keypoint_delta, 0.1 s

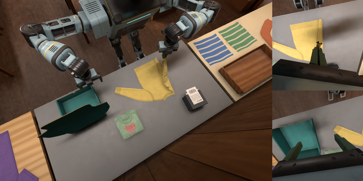R -250 760 310, 0 100 0, 87 0 49, 110. L 206 750 513, 0 100 -1, 99 0 12, 3. Base. Camera 956, 2 94 34, 100 -2 0

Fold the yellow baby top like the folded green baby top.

R500500500500500500500500500 L528494516497501500505501504 B500500500
